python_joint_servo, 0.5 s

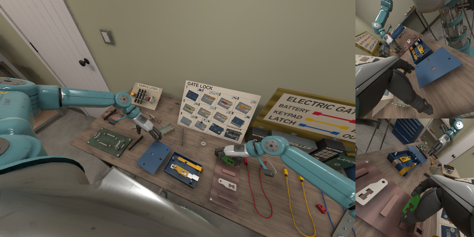R joints 58 33 -80 86 90 -53 -53, 419 -75 52, 0 -1 -100, -7 100 -1, 62, tips 16 5 125, 21 72 124, 4 93 125. L joints 73 76 -102 102 121 -47 -82, 346 328 91, 0 0 -100, -8 100 0, 96, tips 16 13 123, 22 -106 124, 4 -107 126. Torso joints 425. Base. Camera 104 35 620, 59 30 -75, 45 -89 0
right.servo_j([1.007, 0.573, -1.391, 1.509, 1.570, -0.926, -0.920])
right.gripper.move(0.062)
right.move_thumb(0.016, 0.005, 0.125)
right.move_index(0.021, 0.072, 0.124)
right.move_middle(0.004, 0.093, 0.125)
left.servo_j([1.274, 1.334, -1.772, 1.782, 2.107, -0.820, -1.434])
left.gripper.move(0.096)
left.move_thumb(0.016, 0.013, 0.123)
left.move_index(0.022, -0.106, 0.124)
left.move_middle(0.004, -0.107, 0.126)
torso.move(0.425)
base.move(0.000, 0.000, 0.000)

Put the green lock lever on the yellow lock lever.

right.servo_j([1.005, 0.436, -1.505, 1.742, 1.198, -0.858, -0.358])
right.gripper.move(0.047)
right.move_thumb(0.014, 0.016, 0.125)
right.move_index(0.021, 0.071, 0.124)
right.move_middle(0.004, 0.083, 0.125)
left.move_index(0.021, -0.105, 0.124)
